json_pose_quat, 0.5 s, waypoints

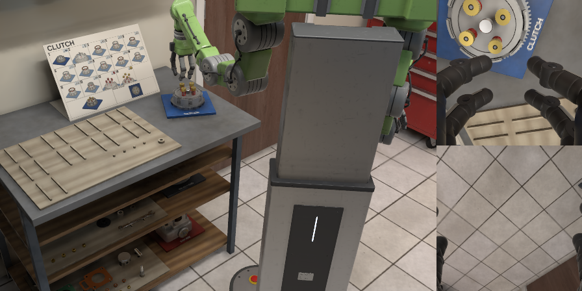R 349 -297 85, 0 0 -100, 0 100 0, 126, tips 18 -74 147, 18 74 147, -18 74 147, -18 -74 147. L 499 461 169, 1 0 -100, -85 -53 0, 31, tips 19 24 147, 18 -24 146, -18 -24 147, -18 24 147. Base. Camera -1206 246 976, 83 3 -55, 6 -100 3
{"right": {"position": [0.349, -0.297, 0.085], "rotation": [0.001, 0.000, -1.000, 0.000], "gripper": 0.126, "thumb": [0.018, -0.074, 0.147], "index": [0.018, 0.074, 0.147], "middle": [-0.018, 0.074, 0.147], "ring": [-0.018, -0.074, 0.147]}, "left": {"position": [0.499, 0.461, 0.169], "rotation": [0.001, -0.874, 0.486, -0.002], "gripper": 0.031, "thumb": [0.019, 0.024, 0.147], "index": [0.018, -0.024, 0.146], "middle": [-0.018, -0.024, 0.147], "ring": [-0.018, 0.024, 0.147]}, "base": [0.000, 0.000, 0.000]}

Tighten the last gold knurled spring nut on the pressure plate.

{"left": {"position": [0.474, 0.449, 0.245], "rotation": [0.000, -0.800, 0.600, -0.002], "gripper": 0.032}}
